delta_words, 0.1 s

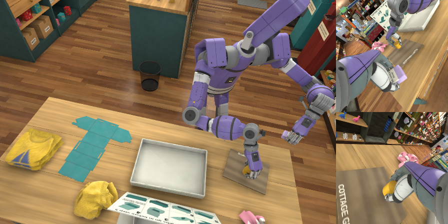R 486 975 454, 0 100 0, 28 0 -96, 35, tips 15 20 124, 21 70 126, 4 72 126, -12 65 122. L 700 880 602, 0 100 0, 65 0 76, 40, tips 15 -17 124, 21 -73 125, 4 -72 125, -13 -71 121. Base. Camera 1042, 6 77 63, 100 -8 0

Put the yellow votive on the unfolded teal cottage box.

R left 2 up 46 away 2 tipaway 0 close 15t501514497i500493499m500494498r500500500 L right 0 close 15t500482496i500510498m500505499r500502500 B500500500
